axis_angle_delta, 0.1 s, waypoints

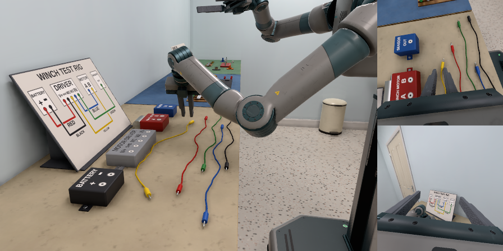R 592 -118 1266, 74 66 -7, 63 -73 -25, 128. L 648 22 856, 2 -49 -87, -100 -3 0, 21. Camera 410 1128 1187, 20 -93 -32, -98 -21 0

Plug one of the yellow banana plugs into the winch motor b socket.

right position: 0.1 0.0 0.0; rotation: -0.69 -0.71 -0.15 0.1
left position: 0.0 0.0 -0.1; rotation: -0.45 0.03 -0.89 6.4
